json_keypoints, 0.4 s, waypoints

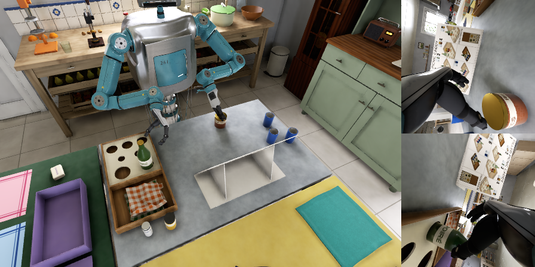R 468 -280 151, 35 -76 -55, 91 42 0, 78, tips 15 0 125, 22 93 126, 4 94 126. L 463 128 124, 27 43 -86, -90 43 -7, 91, tips 15 6 125, 21 -100 126, 4 -99 125. Base. Camera 1172 -472 928, -57 38 -73, 53 85 2
{"right": {"points": [426.6, -188.4, 216.7, 424.0, -300.2, 151.3, 512.9, -259.3, 151.0], "thumb": [14.9, 0.4, 124.7], "index": [21.6, 92.8, 125.5], "middle": [4.3, 93.5, 125.8]}, "left": {"points": [430.5, 75.5, 227.3, 413.3, 151.3, 120.4, 513.3, 104.1, 128.3], "thumb": [14.7, 6.3, 124.6], "index": [21.0, -99.8, 125.8], "middle": [3.8, -99.4, 125.3]}, "base": [0.0, 0.0, 0.000]}

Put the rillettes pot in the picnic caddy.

{"right": {"points": [426.6, -188.4, 216.6, 423.9, -300.2, 151.2, 512.9, -259.3, 151.0], "thumb": [14.7, 0.4, 124.7], "index": [21.5, 93.0, 125.5], "middle": [4.3, 93.7, 125.8]}, "left": {"points": [415.0, 87.2, 216.5, 394.1, 172.9, 117.8, 494.9, 124.9, 118.0], "thumb": [14.6, 6.5, 124.6], "index": [20.9, -100.0, 125.9], "middle": [3.9, -100.0, 125.2]}, "base": [0.1, 0.1, 0.000]}
